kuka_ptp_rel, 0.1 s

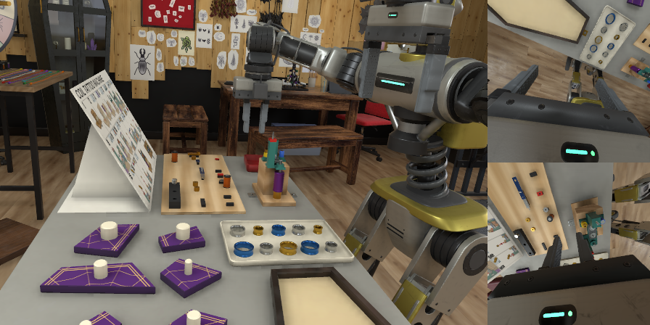R joints 112 52 -101 122 -75 88 -10, 357 -180 173, 0 0 -100, -98 18 0, 29. L joints 131 60 -95 114 123 -110 59, 328 251 319, 0 0 -100, 0 -100 0, 110. Torso joints 400. Base. Camera 728 706 383, -35 -89 -30, -94 35 7

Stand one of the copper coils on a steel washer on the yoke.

R: PTP_REL {A1 -1.43, A2 0.02, A3 -1.64, A4 -2.55, A5 -1.85, A6 -1.58, A7 -2.73}
L: PTP_REL {A1 0.11, A2 -0.09, A3 0.06, A4 -0.20, A5 0.11, A6 -0.16, A7 -0.03}
SET_torso({t1 -1.3})
